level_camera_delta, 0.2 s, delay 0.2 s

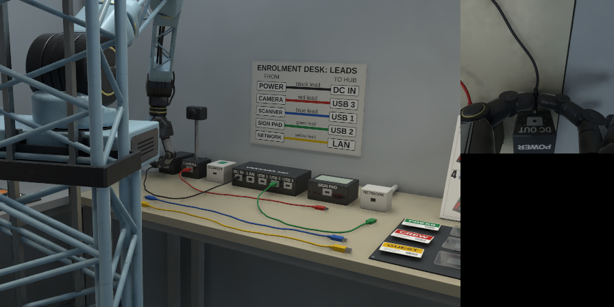R -251 380 1686, -5 100 0, -84 -5 54, 2, tips 0 -16 159, 30 126 155, 0 10 161, -30 124 158. Camera 419, 0 19 98, 100 -2 0

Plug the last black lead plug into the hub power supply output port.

R506501511500501500498t500519487i500501500m500470477r500504497
